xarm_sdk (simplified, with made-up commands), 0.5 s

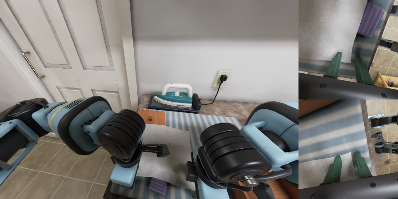R 330 -108 895, 2 0 -100, -100 5 -2, 31. L 338 81 895, 1 0 -100, -100 6 -1, 30. Base. Head 8 35. Camera 219 13 1270, 81 12 -58, 15 -99 0
right.set_servo_cartesian([330.1, -107.7, 894.8, -178.9, -0.2, -92.6])
right.set_gripper_position(240)
left.set_servo_cartesian([337.8, 80.6, 894.9, -179.3, -0.1, -93.2])
left.set_gripper_position(232)
base.move(0.0, 0.0, 0.0)
head.move(8.4, 35.1)

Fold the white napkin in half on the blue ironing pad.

right.set_servo_cartesian([331.5, -108.0, 891.7, -178.7, -0.1, -92.6])
right.set_gripper_position(171)
left.set_servo_cartesian([339.7, 81.0, 892.3, -179.5, -0.2, -93.1])
left.set_gripper_position(172)
head.move(8.5, 35.0)
